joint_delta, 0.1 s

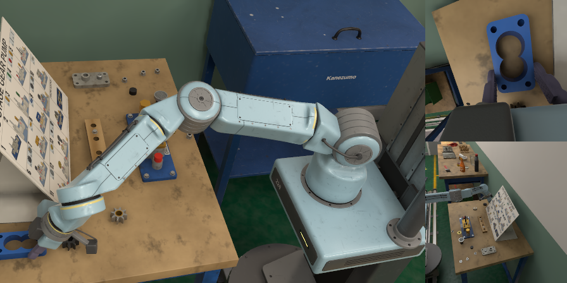R joints -163 -80 -113 60 -110 64 35, 822 85 19, 50 -2 -86, -5 -100 -1, 55. Torso joints 524. Camera 821 788 1071, -32 -65 -69, -94 28 17

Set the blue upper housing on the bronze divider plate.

R500508502501505506495491
